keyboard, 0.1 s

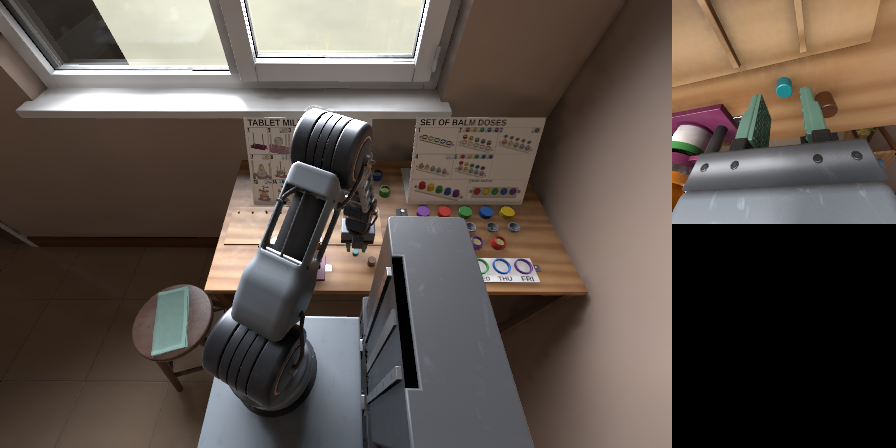R 63 763 466, 0 100 0, 100 0 -5, 36. Base. Head -89 54. Camera 1547, 0 81 58, 100 0 0

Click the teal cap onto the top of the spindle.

> f10
